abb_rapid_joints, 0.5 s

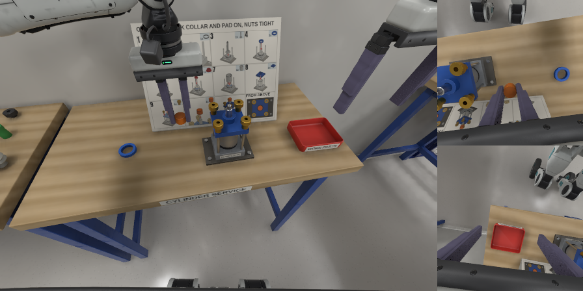R joints 123 54 -104 94 -70 102 -153, 455 -313 197, 0 0 -100, -21 98 0, 128. L joints 107 25 -97 86 -75 91 -109, 494 102 118, 0 0 -100, -19 98 0, 27. Torso joints 279. Base. Head 0 50. Camera 147 1 423, 64 1 -77, 1 -100 0
T_ROB_R: MoveAbsJ [123.1,54.4,-104.1,93.6,-69.9,102.0,-153.1], vmax, fine, tool0;
T_ROB_R: g_MoveTo 128.0;
T_ROB_L: MoveAbsJ [106.7,24.8,-96.8,85.8,-75.0,91.4,-108.6], vmax, fine, tool0;
T_ROB_L: g_MoveTo 26.9;
Set_torso [278.8];
Set_base [0.0,0.0,0.0];
Set_head [0.5,50.3];

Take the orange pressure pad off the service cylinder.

T_ROB_L: MoveAbsJ [98.3,29.9,-100.9,90.2,-82.9,83.3,-109.7], vmax, fine, tool0;
T_ROB_L: g_MoveTo 0.4;
Set_base [-0.1,0.0,0.0];
